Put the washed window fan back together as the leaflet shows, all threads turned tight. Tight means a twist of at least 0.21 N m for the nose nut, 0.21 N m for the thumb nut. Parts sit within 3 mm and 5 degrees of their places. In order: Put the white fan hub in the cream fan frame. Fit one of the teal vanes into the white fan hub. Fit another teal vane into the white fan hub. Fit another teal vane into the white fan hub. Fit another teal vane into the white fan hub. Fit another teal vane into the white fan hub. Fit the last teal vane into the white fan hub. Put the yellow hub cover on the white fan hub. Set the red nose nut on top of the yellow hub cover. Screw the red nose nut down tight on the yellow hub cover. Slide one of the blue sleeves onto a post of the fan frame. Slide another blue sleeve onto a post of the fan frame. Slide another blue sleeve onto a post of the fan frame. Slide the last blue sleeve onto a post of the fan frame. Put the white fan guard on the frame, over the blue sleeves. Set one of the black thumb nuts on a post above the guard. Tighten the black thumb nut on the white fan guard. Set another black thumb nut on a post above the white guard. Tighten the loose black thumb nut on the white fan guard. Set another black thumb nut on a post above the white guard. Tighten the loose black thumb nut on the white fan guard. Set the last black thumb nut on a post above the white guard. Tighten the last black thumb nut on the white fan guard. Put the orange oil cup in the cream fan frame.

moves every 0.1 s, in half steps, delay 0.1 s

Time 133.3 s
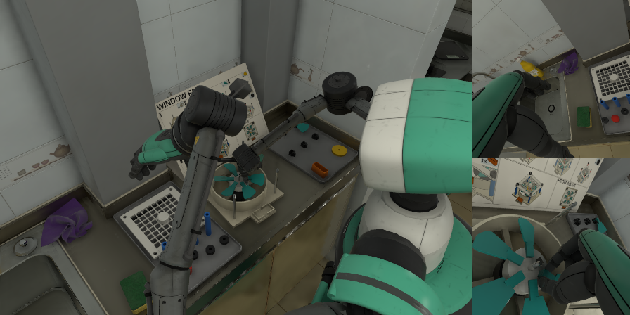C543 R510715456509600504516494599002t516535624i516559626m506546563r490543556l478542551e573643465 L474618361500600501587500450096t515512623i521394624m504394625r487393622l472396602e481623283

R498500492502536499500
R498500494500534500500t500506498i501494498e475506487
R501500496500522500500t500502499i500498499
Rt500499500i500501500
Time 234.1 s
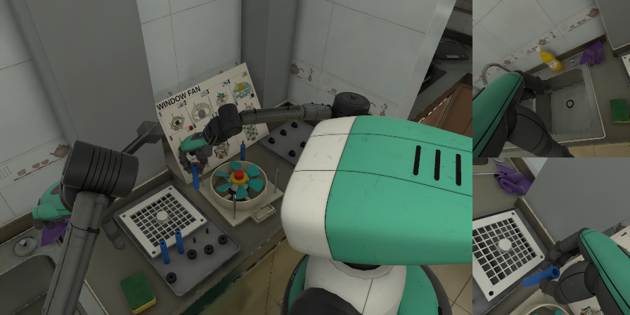C543 R472682438500600500407500537010t515534625i524559625m506560625r490541558l479541553e578644446 L443618334500600501587500451096t515512623i521394624m504394625r487393622l472396602e451623256

R505472593
R506480596
R505490593e506490500
R503508558
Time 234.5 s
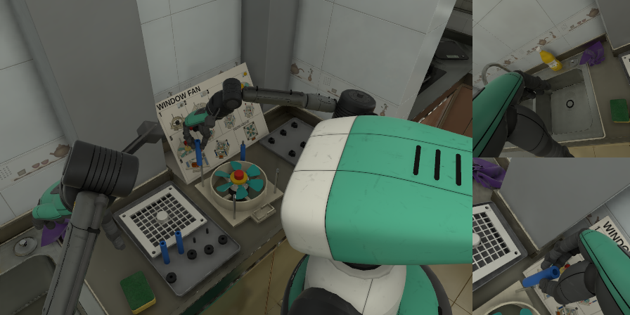C543 R473678456500600500407501537010t515534625i524559625m506560625r490541558l479541553e580642446 L443618334500600501587500451096t515512623i521394624m504394625r487393622l472396602e451623256

R502522520
R502520499
R499508498
R499502498
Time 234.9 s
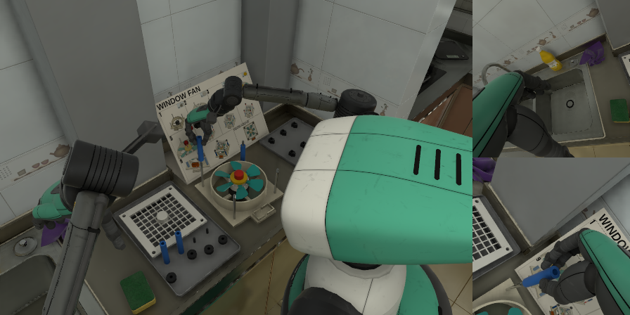C543 R474681461500600500407500537010t515534625i524559625m506560625r490541558l479541553e580642446 L443618334500600501587500451096t515512623i521394624m504394625r487393622l472396602e451623256

hold
hold
Ri499497499r500501499
R501500498
R501504496502500501500
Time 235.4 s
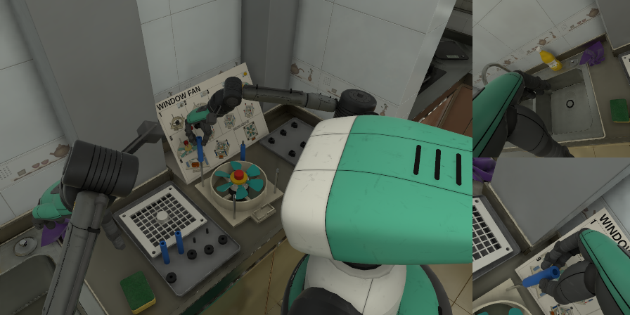C543 R474681461500600500407500537010t515534625i524559625m506560625r490542558l479541553e580642446 L443618334500600501587500451096t515512623i521394624m504394625r487393622l472396602e451623256

R501508496504500501500
R501510498
R500510500
R500510500
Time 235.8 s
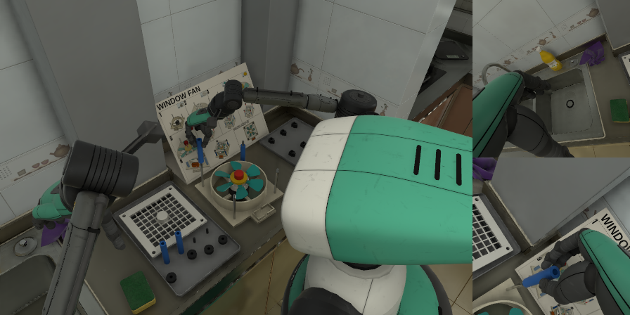C543 R474683460500600502407499537010t515534625i524559625m506560625r490542557l479541553e581643445 L443618334500600501587500451096t515512623i521394624m504394625r487393622l472396602e451623256

R500508500
hold
hold
R500500500
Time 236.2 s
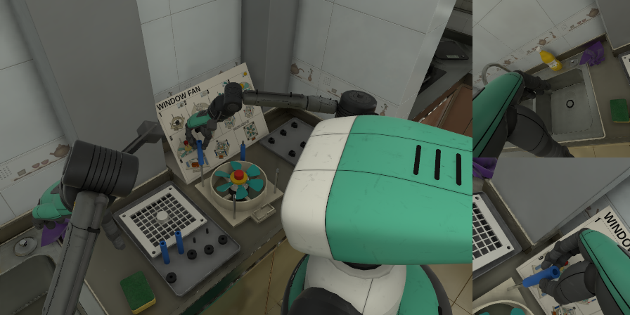C543 R474684460500600502407499537010t515534625i524559625m506560625r490542557l479541553e581643445 L443618334500600501587500451096t515512623i521394624m504394625r487393622l472396602e451623256

hold
R499518498
R501548498
R502572499
R500580500
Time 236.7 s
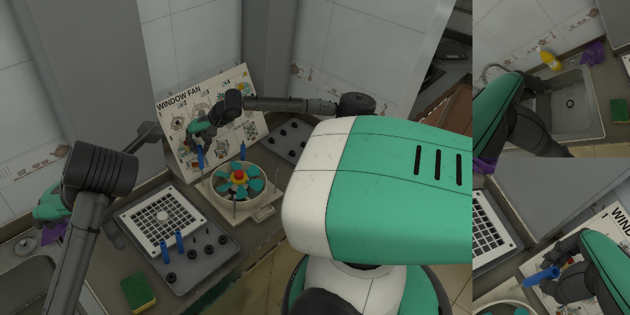C543 R474693460500600502407499537010t515534625i524559625m506560625r490542557l479541553e581645445 L443618334500600501587500451096t515512623i521394624m504394625r487393622l472396602e451623256

R500582500
R499580498
R502566499
R502542499
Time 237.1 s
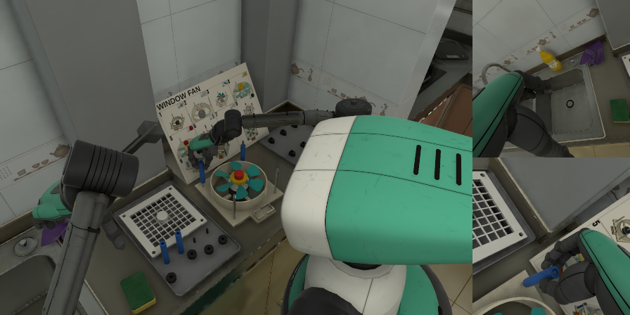C543 R474710460500600502407500537010t515534625i524559625m506560625r490542557l479541553e580650445 L443618334500600501587500451096t515512623i521394624m504394625r487393622l472396602e451623256

R499518498t500504499i500498500m500498499
R499506498t500499500i500499500m500499500
Ri500501500m500501500
R500500500498500501500t500498500i500502500m500502500
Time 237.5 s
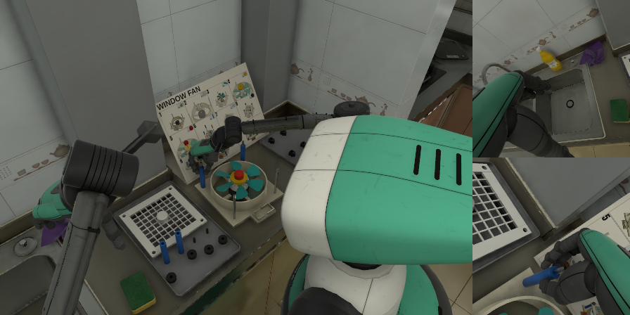C543 R474712460500600503407499537012t515532625i524559626m506561625r490542557l479541553e580650444 L443618334500600501587500451096t515512623i521394624m504394625r487393622l472396602e451623256

Rt500498500i500503500m500502500
Rt500497500i500503500m500503500
Rt500492500i500508500m500508500r500499502l500499502
Rm500506500r500499504
